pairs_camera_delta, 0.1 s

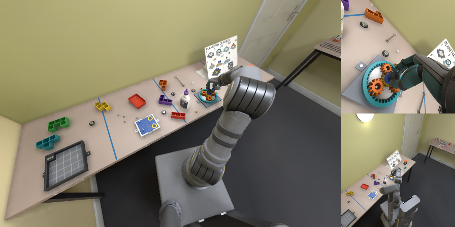R 255 -150 734, 0 57 82, -39 -75 53, 19, tips 12 22 104, 20 54 105, 6 54 105. Base. Camera 586, 0 -57 -82

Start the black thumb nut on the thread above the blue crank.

position x=+1 y=+2 z=+1 rotation rx=+0.0 ry=+17.4 rz=+25.1 grip=-15 thumb thumb_x=+3 thumb_y=+14 thumb_z=-4 index index_x=-2 index_y=-7 index_z=-1 middle middle_x=+0 middle_y=-5 middle_z=-2 | base forward=+0 left=+0 turn_left=+0.0
